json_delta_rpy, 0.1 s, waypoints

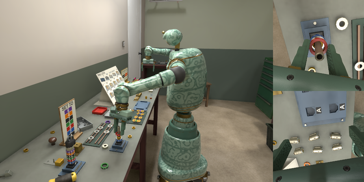R 399 -398 198, 1 0 -100, -100 -10 -1, 110. L 345 719 87, 7 18 -98, 93 -36 0, 33. Base. Camera 68 1474 558, 23 -93 -30, -97 -24 0

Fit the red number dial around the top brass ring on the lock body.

{"right": {"position": {"x": -0.4, "y": -0.4, "z": 0.0}, "rotation": {"roll": -0.3, "pitch": -0.1, "yaw": 0.2}}, "left": {"position": {"x": -0.7, "y": -0.1, "z": -21.3}, "rotation": {"roll": 0.1, "pitch": -0.1, "yaw": 0.0}, "grip": 0.00}, "base": {"forward": 0.3, "left": -0.7, "turn_left": 0.0}}
